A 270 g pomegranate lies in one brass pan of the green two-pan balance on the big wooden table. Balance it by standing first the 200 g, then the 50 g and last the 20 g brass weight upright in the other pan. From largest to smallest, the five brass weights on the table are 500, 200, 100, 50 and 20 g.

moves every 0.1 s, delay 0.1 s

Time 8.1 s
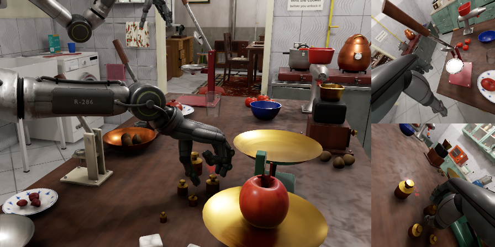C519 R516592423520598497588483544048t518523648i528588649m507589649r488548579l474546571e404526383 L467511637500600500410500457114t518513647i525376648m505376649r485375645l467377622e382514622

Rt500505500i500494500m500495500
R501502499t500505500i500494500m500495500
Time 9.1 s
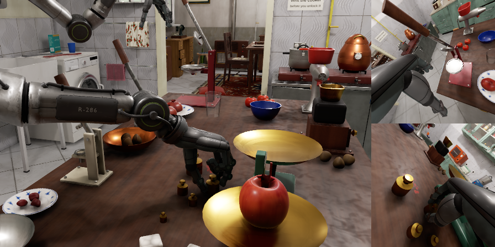C519 R518596422521598497588483544026t517531649i528574650m507576649r488548579l474546571e405527385 L467511637500600500410500457114t518513647i525376648m505376649r485375645l467377622e381514622

R498498501r500500496l501500497
R496493503t502520495i498489497m499490497r500500497l501501497
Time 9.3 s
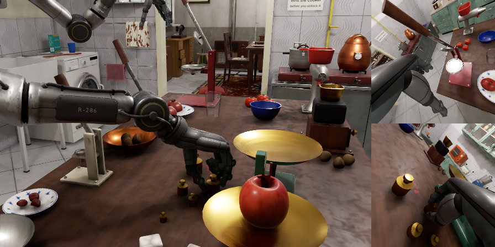C519 R517596422521598497588483544024t518534648i528574649m508577649r488548576l475547569e405527385 L467511637500600500410500457114t518513647i525376648m505376649r485375645l467377622e381514622

R493487506r500500497l501501497
R488478513r500501497l500501497
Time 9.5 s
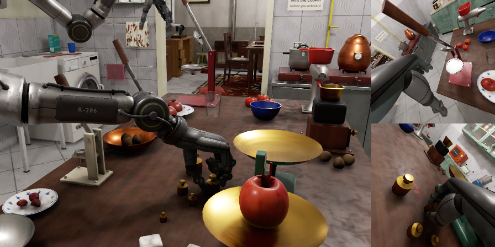C519 R517596422521598497588483544023t518534648i529574649m508577649r488548574l475547568e405527385 L467511637500600500410500457114t518513647i525376648m505376649r485375645l467377622e382514622

R484470520t502520494r500501497l500500497
R482458528500502500500
